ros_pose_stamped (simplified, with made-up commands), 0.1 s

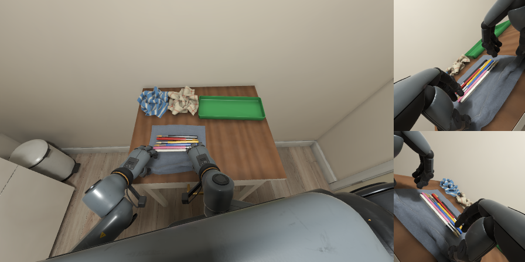R 359 -60 864, 32 2 -95, 94 11 32, 38, tips 17 20 124, 26 74 125, 6 74 125, -15 74 121. L 385 105 864, 28 -14 -95, -83 46 -31, 38, tips 17 -20 123, 26 -74 124, 6 -74 124, -15 -74 121. Base. Head -13 56. Camera 117 -15 1438, 54 -12 -83, -22 -98 0
right_pose: {position: {x: 0.3591, y: -0.0600, z: 0.8642}, orientation: {x: 0.658, y: 0.735, z: 0.116, w: 0.115}}
right_gripper: {position: 0.0376}
right_thumb: {thumb_x: 0.0170, thumb_y: 0.0198, thumb_z: 0.1237}
right_index: {index_x: 0.0260, index_y: 0.0737, index_z: 0.1249}
right_middle: {middle_x: 0.0056, middle_y: 0.0742, middle_z: 0.1246}
right_ring: {ring_x: -0.0150, ring_y: 0.0742, ring_z: 0.1211}
left_pose: {position: {x: 0.3848, y: 0.1053, z: 0.8639}, orientation: {x: -0.503, y: 0.850, z: -0.131, w: 0.087}}
left_gripper: {position: 0.0376}
left_thumb: {thumb_x: 0.0169, thumb_y: -0.0198, thumb_z: 0.1234}
left_index: {index_x: 0.0260, index_y: -0.0738, index_z: 0.1245}
left_middle: {middle_x: 0.0056, middle_y: -0.0740, middle_z: 0.1244}
left_ring: {ring_x: -0.0150, ring_y: -0.0741, ring_z: 0.1209}
base: {forward: 0.0000, left: 0.0000, turn_left: 0.000}
head: {pan: -0.223, tilt: 0.985}

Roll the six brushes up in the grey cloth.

right_pose: {position: {x: 0.3826, y: -0.0697, z: 0.8687}, orientation: {x: 0.611, y: 0.779, z: 0.099, w: 0.095}}
right_thumb: {thumb_x: 0.0170, thumb_y: 0.0195, thumb_z: 0.1238}
right_index: {index_x: 0.0258, index_y: 0.0738, index_z: 0.1249}
right_middle: {middle_x: 0.0056, middle_y: 0.0743, middle_z: 0.1246}
right_ring: {ring_x: -0.0148, ring_y: 0.0739, ring_z: 0.1210}
left_pose: {position: {x: 0.4115, y: 0.1047, z: 0.8677}, orientation: {x: -0.450, y: 0.883, z: -0.113, w: 0.070}}
left_gripper: {position: 0.0377}
left_thumb: {thumb_x: 0.0169, thumb_y: -0.0196, thumb_z: 0.1235}
left_index: {index_x: 0.0258, index_y: -0.0739, index_z: 0.1244}
left_middle: {middle_x: 0.0056, middle_y: -0.0741, middle_z: 0.1243}
left_ring: {ring_x: -0.0148, ring_y: -0.0742, ring_z: 0.1209}
base: {forward: 0.0001, left: 0.0000, turn_left: 0.000}
